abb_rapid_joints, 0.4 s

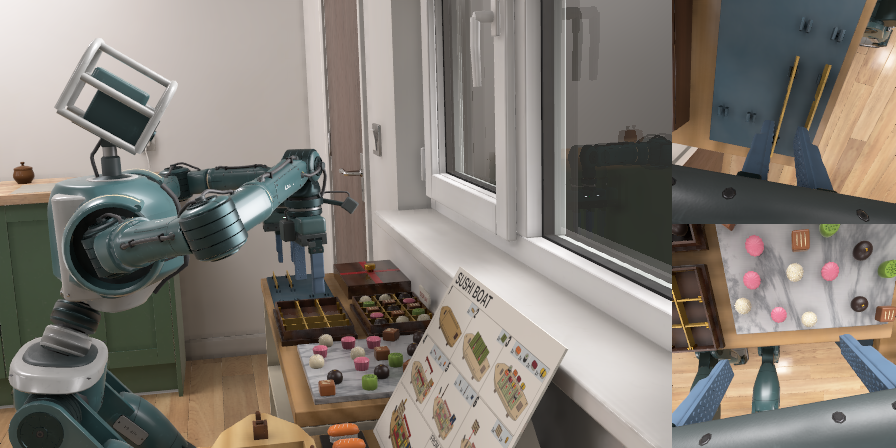R joints 110 56 -90 115 106 -100 51, 391 -227 164, 1 -1 -100, 17 -99 1, 110. L joints 101 80 -96 108 93 -94 -59, 395 403 72, -1 0 -100, -100 -3 1, 22. Torso joints 275. Base. Camera 249 -1777 544, 12 98 -18, 99 -13 -5
T_ROB_R: MoveAbsJ [109.8,55.9,-90.0,115.4,106.3,-99.9,51.3], vmax, fine, tool0;
T_ROB_R: g_MoveTo 110.0;
T_ROB_L: MoveAbsJ [100.7,79.6,-96.3,108.4,93.5,-93.6,-59.5], vmax, fine, tool0;
T_ROB_L: g_MoveTo 21.7;
Set_torso [274.6];
Set_base [0.0,0.0,0.0];

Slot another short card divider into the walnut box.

T_ROB_L: MoveAbsJ [98.8,80.3,-97.0,107.7,92.2,-91.4,-62.0], vmax, fine, tool0;
